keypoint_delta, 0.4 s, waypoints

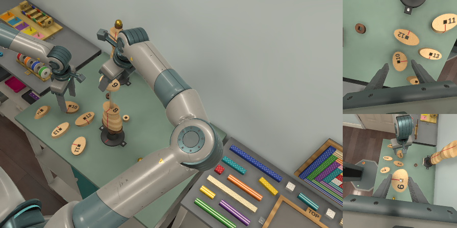R -101 846 711, -30 93 23, 60 0 80, 53. L -295 1148 841, 0 100 0, -24 0 -97, 77. Base. Camera 1199, 10 81 58, 99 -13 0

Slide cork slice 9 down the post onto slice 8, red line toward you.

R502527501505500507491501488 L501533499 B500500500
